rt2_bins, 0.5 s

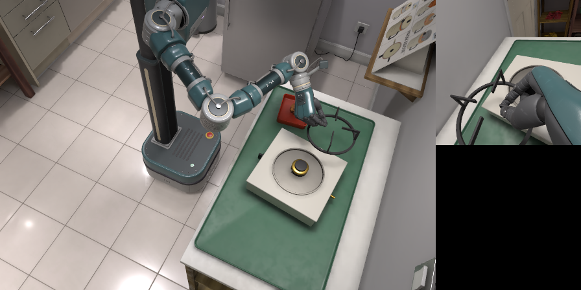R 663 -134 213, 74 10 -67, 8 -99 -6, 0, tips 13 40 124, 17 51 125, 7 45 63, -10 43 56, -22 42 51. Base. Camera 610 -937 1216, -20 48 -85, 90 43 3

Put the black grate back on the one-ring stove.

0 94 44 114 131 118 110 255 128 128 128 128 128 128 128 128 128 128 128 128 128 128 128 128 128 128
